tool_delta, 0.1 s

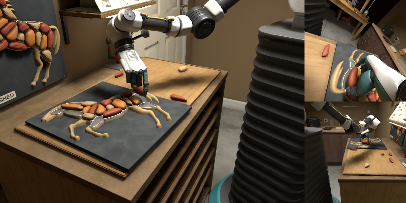R -54 394 830, 0 100 0, 54 0 -84, 47, tips 15 5 124, 15 89 126, 6 45 63, -10 43 56, -22 42 51. Base. Camera 471, -1 47 88, 100 1 0

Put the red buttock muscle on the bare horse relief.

R501500503500500501485t500508500i500492500m500500500r500500500l500500500 B500500500
